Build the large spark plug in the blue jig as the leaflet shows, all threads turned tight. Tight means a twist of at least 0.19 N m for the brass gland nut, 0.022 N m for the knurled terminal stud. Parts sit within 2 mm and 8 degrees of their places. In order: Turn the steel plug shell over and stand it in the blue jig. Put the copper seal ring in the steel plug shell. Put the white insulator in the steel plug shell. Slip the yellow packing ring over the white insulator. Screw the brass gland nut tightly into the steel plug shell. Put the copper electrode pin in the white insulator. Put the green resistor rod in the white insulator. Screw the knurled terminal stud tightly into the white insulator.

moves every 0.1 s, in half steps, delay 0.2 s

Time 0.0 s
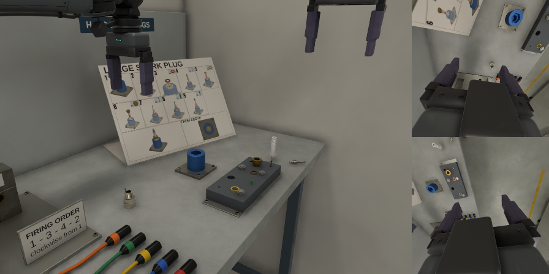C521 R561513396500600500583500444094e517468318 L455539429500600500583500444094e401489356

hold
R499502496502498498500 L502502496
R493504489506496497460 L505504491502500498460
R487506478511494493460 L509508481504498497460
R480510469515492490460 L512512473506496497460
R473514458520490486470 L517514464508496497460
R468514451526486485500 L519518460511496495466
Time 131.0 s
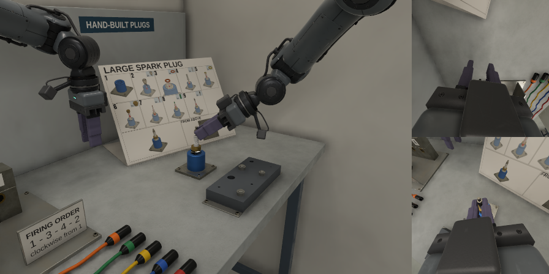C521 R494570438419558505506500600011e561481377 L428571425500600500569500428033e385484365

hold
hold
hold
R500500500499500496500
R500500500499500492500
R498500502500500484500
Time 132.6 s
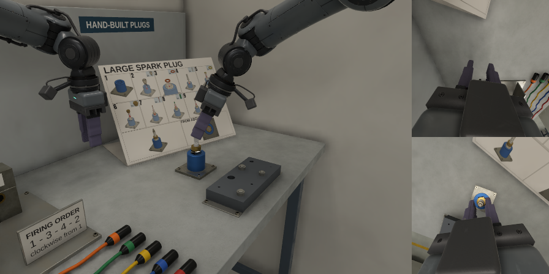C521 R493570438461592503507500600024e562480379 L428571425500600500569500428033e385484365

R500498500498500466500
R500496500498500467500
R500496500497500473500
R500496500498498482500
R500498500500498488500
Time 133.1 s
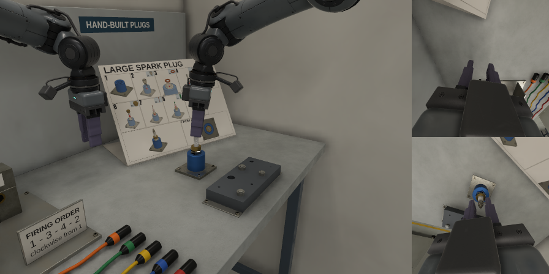C521 R493569438492600501507500600024e552480387 L428571425500600500569500428033e385484365

R502500500499500492500
R500500500
hold
hold
hold
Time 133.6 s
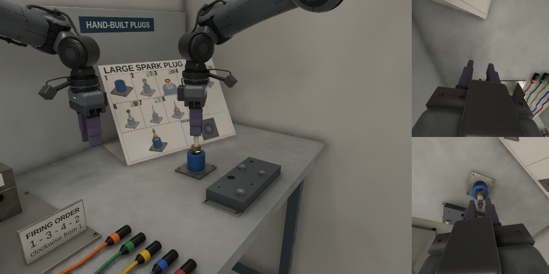C521 R493569438500600500506500600024e547480390 L428571425500600500569500428033e385484365

hold
hold
R500502500
R498504500500500500485
hold
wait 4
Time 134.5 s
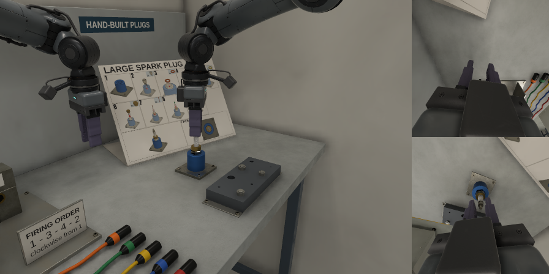C521 R493569438500600500506500600013e547480390 L428571425500600500569500428033e385484365

R500500500500504500500
R500500500500518500500
R500500500500536500500
R500500500500558500500
R500502500500576500500
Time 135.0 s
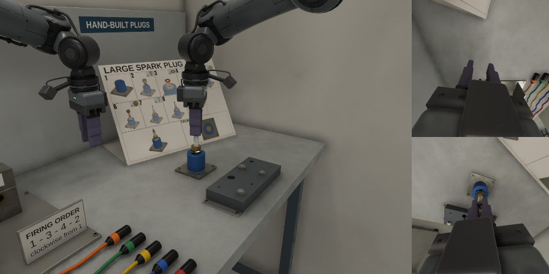C521 R493569438500600500516500599011e546481390 L428571425500600500569500428033e385484365

R500502500500590500500
R500502500500598500500
R500502498500600500500
R500502498500600500500
R500502500500600500500
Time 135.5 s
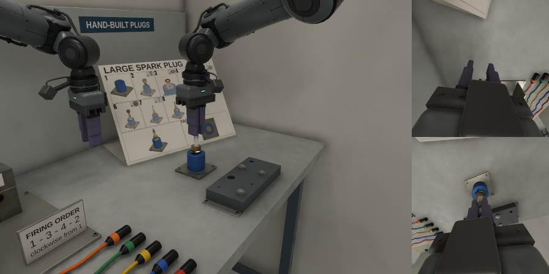C521 R493569438500600500576500564011e543485385 L428571425500600500569500428033e385484365

R500502500500600500500
R498502498500600500500
R498502498500598500500e476520471
R498502500500590500500
R500502500500578500510
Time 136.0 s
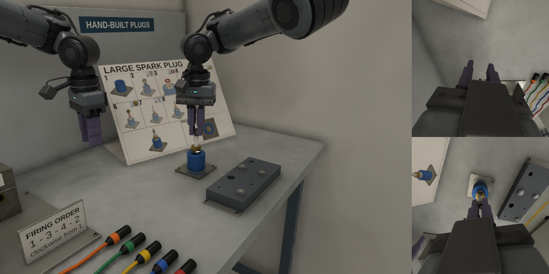C521 R493569438500600500594500465011e536492376 L429571425500600500569500428033e385484365

R498502500500558500500
R498502500500538500500
R498500500500520500500e486508482
R498500500500502500500
R498498500502480500500
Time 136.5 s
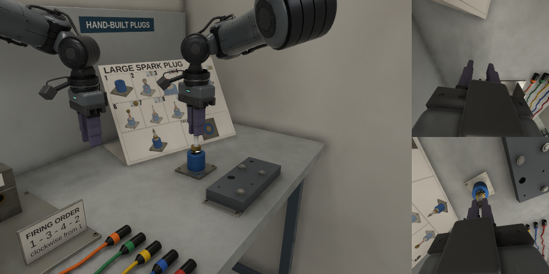C521 R493569438500600500561500421012e531495371 L429571425500600500569500428033e385484365

R502498502502460500500
R502498502500436500500
R498500500500416500500
R500500500500404500500
R500500500498396500500
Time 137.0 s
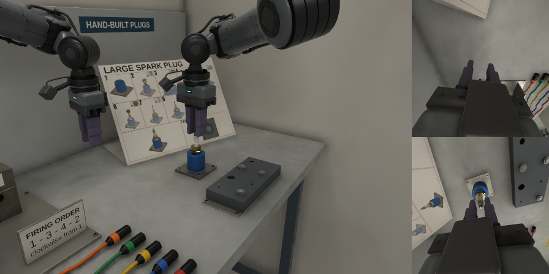C521 R493569438500600500585500447021e535493374 L428571425500600500569500428033e385484365

R500498502498394500500
R500500500500392502500e531472538
R500500498500392502500
R502500500500392500500
R498500500500392500500
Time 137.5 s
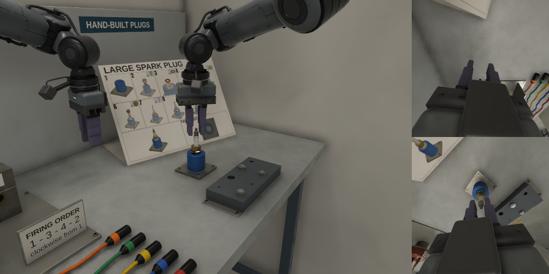C521 R493569438500600500594500534021e542487382 L428571425500600500569500428033e385484365

R500500500500392500500
R500500500500392500500
R500500500500392500500
R500498500500392500500
R500498502500392500500
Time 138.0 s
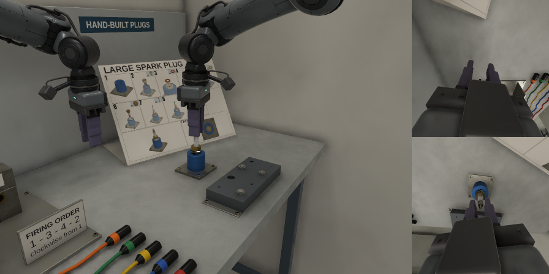C521 R493569438500600500518500598021e547481390 L428571425500600500569500428033e385484365

R500500500500392500500
R500500500500392500500
R500500500500392500500
R500500500500392500500
R500500500500392500500
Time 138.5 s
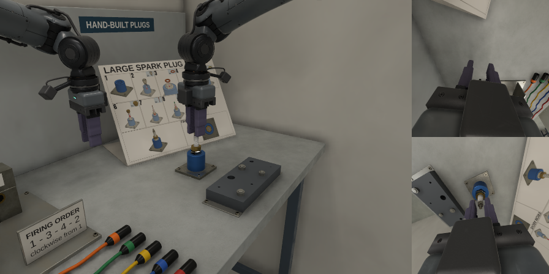C521 R493569438500600500425500566021e549474396 L428571425500600500569500428033e385484365

R500500500500394500500
R500500500500402500500
R500500500500416500488
R500500500500438500500
R500498500500458500500
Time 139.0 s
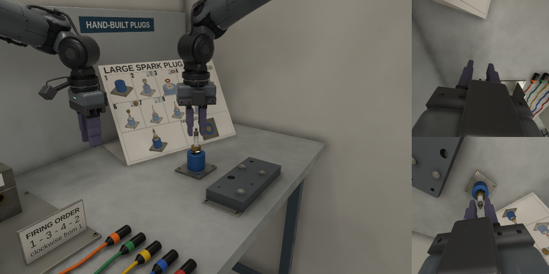C521 R493569438500600500404500472021e549468402 L428571425500600500569500428033e385484365

R500500500500478500500
hold
hold
hold
hold
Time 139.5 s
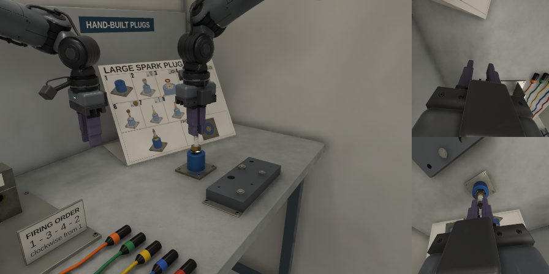C521 R493569438500600500420500440011e549466404 L428571425500600500569500428033e385484365

R500500500500520500500
R500500500500542500500
R500500500500564500500
R500500500500582500500
R500500500500596502500
R500500500500604500500
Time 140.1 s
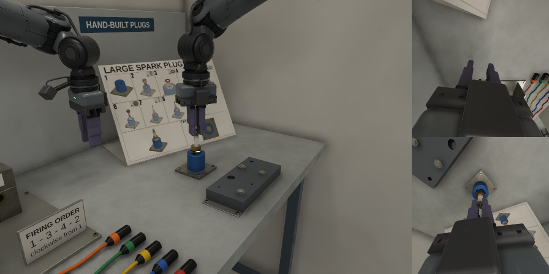C521 R493569438500600500403500475011e550469401 L428571425500600500569500428033e385484365

R498500500500608500500
R498500500500608500500
R500500500500610500500
R500500500500608500500
R500500500500608500500
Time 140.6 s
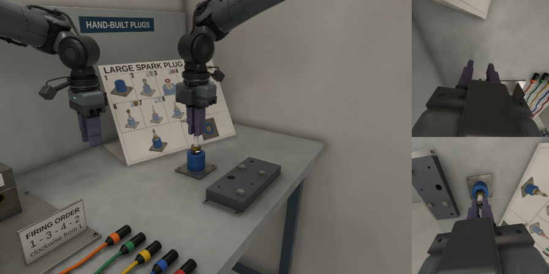C521 R493569438500600500420500560011e549474397 L428571425500600500569500428033e385484365

R500500500500608500500
R500500500500608500500
R500500500500608500500
R498500500500608500500
R500500500500608500500
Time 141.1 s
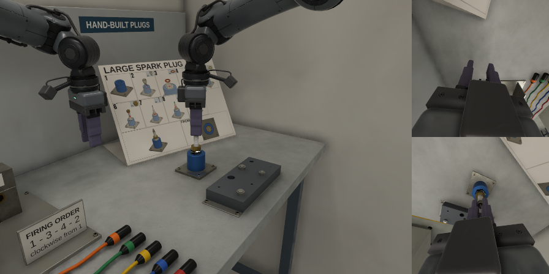C521 R493569438500600500511500599011e547480390 L428571425500600500569500428033e385484365

R500500500500608500500
R500500500500608500500
R500500500500608500500
R500500500500608502500
R500500500500610500500
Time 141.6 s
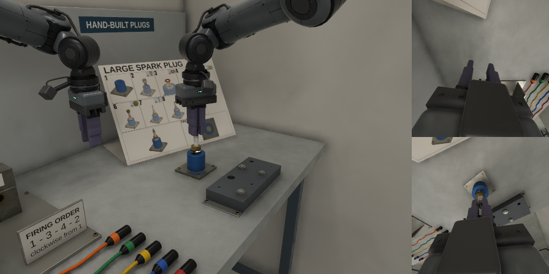C521 R493569438500600500595500531011e541488382 L428571425500600500569500428033e385484365

R498500500500608500500
R498500500500596500500
R500500500500582500510
R500500502500562500500
R500500500500542500500e477512473
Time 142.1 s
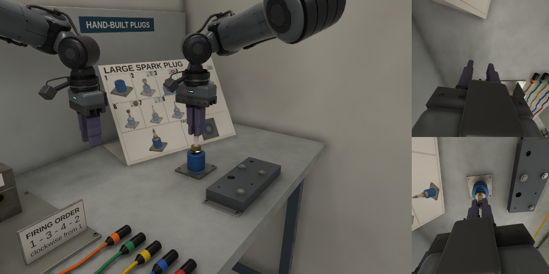C521 R493569438500600500583500444011e535493375 L428571425500600500569500428033e385484365

R500500500500522500500
R500500500500502500500
R502500502502480500500e504500501
R500500502502460500500
R498500500500436500500
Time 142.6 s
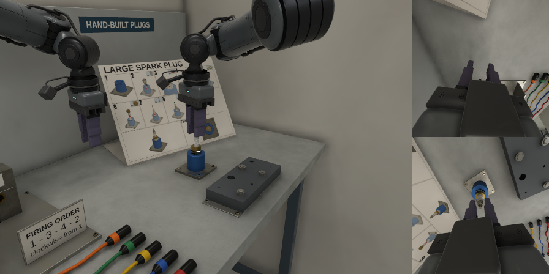C521 R493569438500600499560500420021e530495370 L428571425500600500569500428033e385484365

R500498502500416500500
R502500500500404500500
R500502498500396500500
R500500500500394500500e535470543
R500500500500392500500
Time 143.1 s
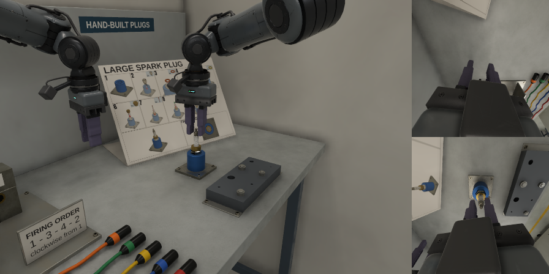C521 R493569438500600500596500473021e536492376 L428571425500600500569500428033e385484365

R502500500500392500500
R500500500498392500500
R500498500500392500500
R500498500500392500500
R500500498500392500500
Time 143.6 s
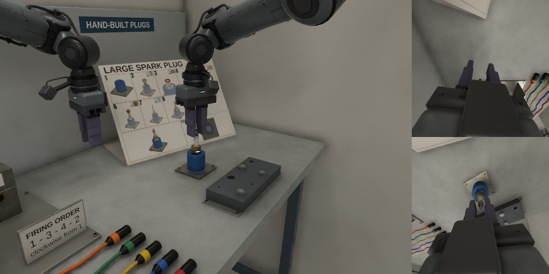C521 R493569438500600500572500569021e544485386 L428571424500600500569500428033e385484365

R498500502500392500500
R500500502500392500500
R500500500500392500500
R500500500500392500500
R500500500500392500500
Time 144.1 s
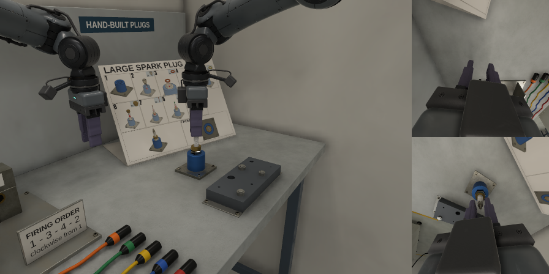C521 R493569438500600500467500594021e548477394 L428571425500600500569500428033e385484365

R500498500500392500500
R500500500500392500500
R500500500500390500500
R500500500500392500500
R500500500500404500500
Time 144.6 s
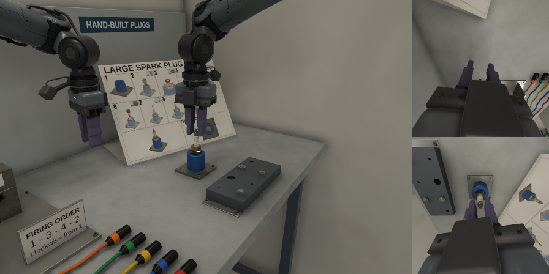C521 R493569438500600500405500530021e549471399 L428571425500600500569500428033e385484365

R500500500500418500488
R500500500500438500500
R500498500500458500500
R500498500500478500500
R500500500
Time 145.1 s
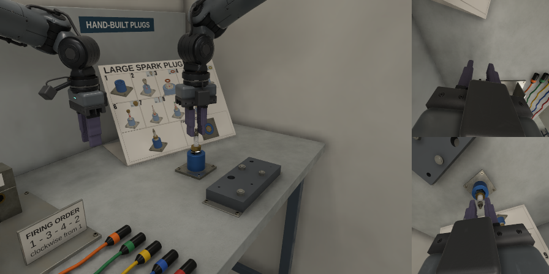C521 R493569438500600500416500446021e549466404 L428571425500600500569500428033e385484365

hold
hold
hold
hold
R500500500500520500500
R500500500500542500500
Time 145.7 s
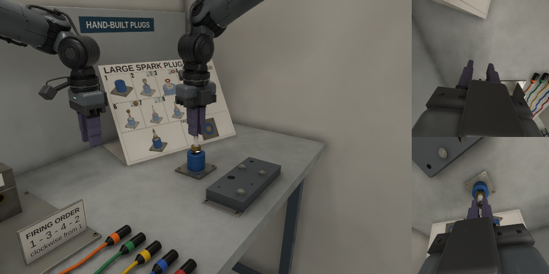C521 R493569438500600500420500441011e549466404 L428571425500600500569500428033e385484365

R500500500500564500500
R500500500500582500500
R500500500500596500500
R500500500500604500500
R498500500500608500500
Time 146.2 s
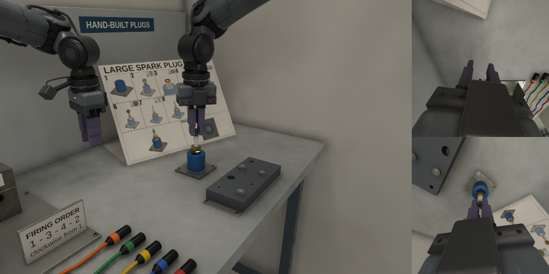C521 R493569438500600500400500493011e550470400 L428571425500600500569500428033e385484365

R498500500500610500500
R500500500500608500500
R500502500500608500500
R500502500500608500500
R500500500500608500500
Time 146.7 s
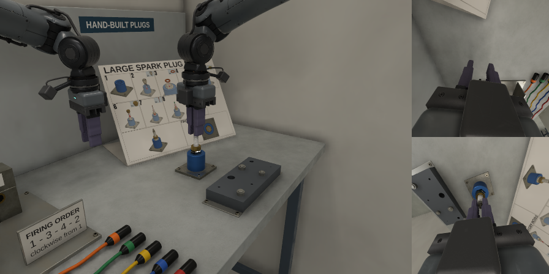C521 R493569438500600500434500575011e549475396 L428571425500600500569500428033e385484365

R500500500500610500500
R500500500500608500500
R498500500500608500500
R500500500500608500500
R500500500500608500500
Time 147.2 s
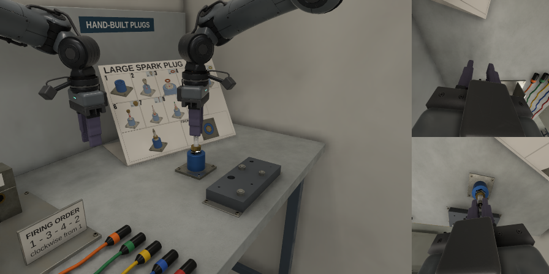C521 R493569438500600500532500595011e546481389 L428571425500600500569500428033e385484365

R500502500500608500500
R500502500500608500500
R498500500500608500500
R498500500500608500500
R500502500500606500500
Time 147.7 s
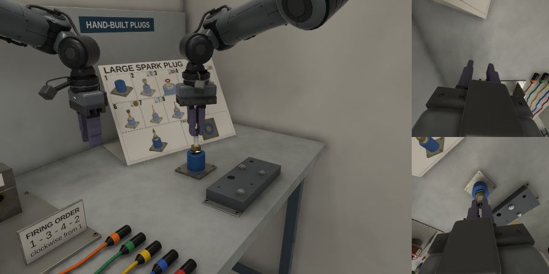C521 R493569438500600500598500521011e541488382 L428571425500600500569500428033e385484365

R500500500500598500500
R500500500500584500510
R500500500502562500500
R500502500502540500500e479514473
R500502500500520500500
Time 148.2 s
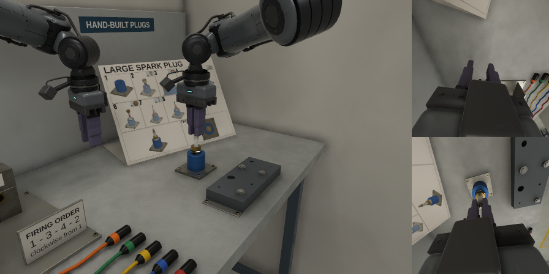C521 R493569438500600499574500432011e533494373 L428571425500600500569500428033e385484365

R500500500500504500500
R500500500500480500500e502498502
R500500500500458500500
R500500502500436500500
R500500502500418500500
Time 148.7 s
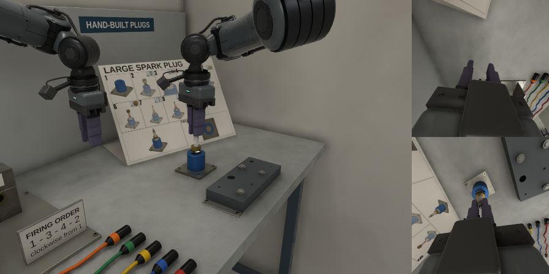C521 R493569438500600500567500426019e531495370 L428571425500600500569500428033e385484365

R500500500500404500500
R500500498500396500500
R500500500500392500500e537470543
R500500500500392500500
R502500500500392500500
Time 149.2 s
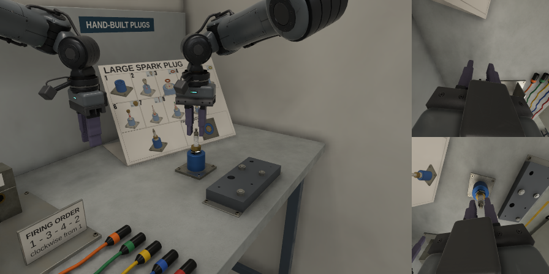C521 R493569438500600500600500493021e538491378 L428571425500600500569500428033e385484365

R500500500500392500500
R500500502500392500500
R500498502500392500500
R500498500498392500500
R500500500498392500500
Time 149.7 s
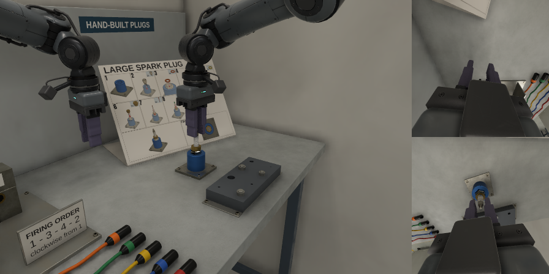C521 R493569438500600500556500583021e545483387 L428571425500600500569500428033e385484365

R498500500500392500500
R500500500500392502500
R500500500500392502500
R500500500500392500500
R498500498500392500500
